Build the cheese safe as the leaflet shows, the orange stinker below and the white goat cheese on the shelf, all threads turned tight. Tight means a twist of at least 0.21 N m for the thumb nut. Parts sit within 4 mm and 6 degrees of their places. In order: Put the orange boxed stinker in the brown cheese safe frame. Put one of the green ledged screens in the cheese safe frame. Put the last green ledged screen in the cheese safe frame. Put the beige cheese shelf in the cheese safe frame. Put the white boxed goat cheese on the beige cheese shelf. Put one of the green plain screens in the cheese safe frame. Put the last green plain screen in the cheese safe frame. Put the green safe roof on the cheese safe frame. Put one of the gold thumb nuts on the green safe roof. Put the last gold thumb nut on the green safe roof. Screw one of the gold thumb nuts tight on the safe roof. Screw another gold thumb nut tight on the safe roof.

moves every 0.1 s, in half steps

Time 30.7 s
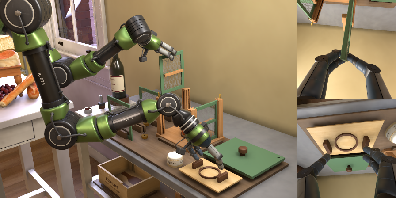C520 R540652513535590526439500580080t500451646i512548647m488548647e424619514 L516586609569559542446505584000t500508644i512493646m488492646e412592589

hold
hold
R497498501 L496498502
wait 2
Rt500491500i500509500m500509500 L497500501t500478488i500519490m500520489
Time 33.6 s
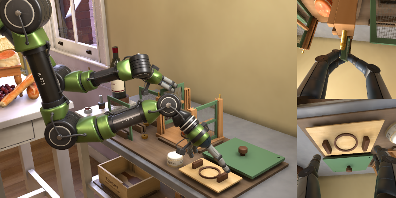C520 R540652513535590526439500580126t500425646i512574647m488574647e424619514 L516623609570560539448505585000t500509644i512493646m488492646e403600591

R497502501 L497540501t500484492i500514493m500516492
R499508502 L497516501t500494498i500505498m500506498
R499518502 L497506501t500501500i500499500m500499500
R499530502 L497502501t500502500i500498500m500498500
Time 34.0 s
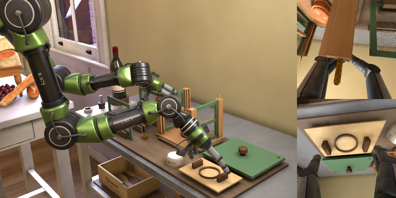C520 R540654513535590526439500580126t500425646i512574647m488574647e424619514 L516628609570560539448505585001t500510645i512492646m488491647e402601592

R497538501t500504500i500496500m500495500 Lt500503500i500497500m500497500
R498532499t500510500i500491500m500491500 Lt500503500i500497500m500497500
R497520501t500507503i500495502m500495502 Lt500503500
Rt500498499i500501499m500501499 Li500496500m500497500
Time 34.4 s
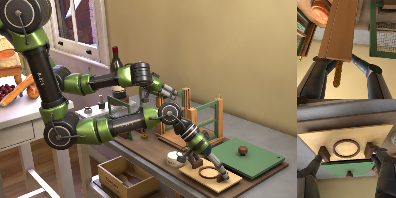C520 R540659513535590526439500579122t500431646i512570646m488570647e424619514 L516628609570560539448505585008t500513645i512489646m488488647e402601592

Rt500509503i500491503m500492503
Rt500523504i500482504m500482504 Lt500502501m500498500
Rt500533504i500475504m500476504
Rt500531504i500476504 Li500499500
Ri500475504m500476504
